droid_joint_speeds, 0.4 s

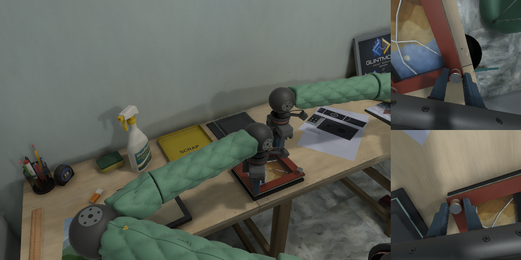R joints 89 35 -86 113 90 -93 -4, 686 -43 55, 0 0 -100, -99 14 0, 28. L joints 94 49 -92 132 93 -89 -40, 558 139 55, 0 0 -100, -84 54 0, 27. Torso joints 448. Camera -35 563 844, 75 -29 -60, -42 -90 -9

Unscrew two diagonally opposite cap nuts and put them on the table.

[-0.03, 0.00, 0.02, 0.00, -0.02, -0.02, 2.08, 0.75, -0.04, 0.01, 0.03, 0.00, -0.02, 0.00, -2.08, 0.75, 0.004]
